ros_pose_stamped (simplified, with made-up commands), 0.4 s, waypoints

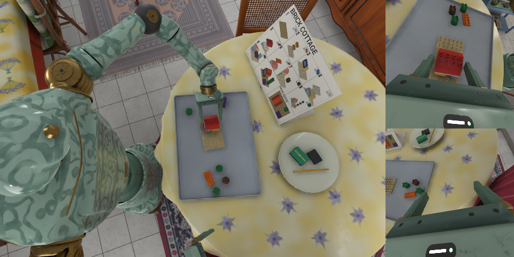R 465 -296 165, 72 26 -64, 34 -94 0, 110. L 491 205 82, 8 -75 -66, -99 -11 1, 72. Base. Camera 384 -83 1039, 2 25 -97, 100 -6 1
right_pose: {position: {x: 0.4648, y: -0.2959, z: 0.1653}, orientation: {x: -0.893, y: -0.158, z: -0.416, w: 0.071}}
right_gripper: {position: 0.1100}
left_pose: {position: {x: 0.4912, y: 0.2047, z: 0.0823}, orientation: {x: 0.681, y: -0.605, z: 0.305, w: 0.278}}
left_gripper: {position: 0.0724}
base: {forward: 0.0000, left: 0.0000, turn_left: 0.000}

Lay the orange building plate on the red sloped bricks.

right_pose: {position: {x: 0.4646, y: -0.2957, z: 0.1648}, orientation: {x: -0.893, y: -0.158, z: -0.416, w: 0.071}}
left_pose: {position: {x: 0.4890, y: 0.1853, z: 0.1051}, orientation: {x: 0.687, y: -0.597, z: 0.309, w: 0.275}}
base: {forward: -0.0001, left: 0.0000, turn_left: 0.000}
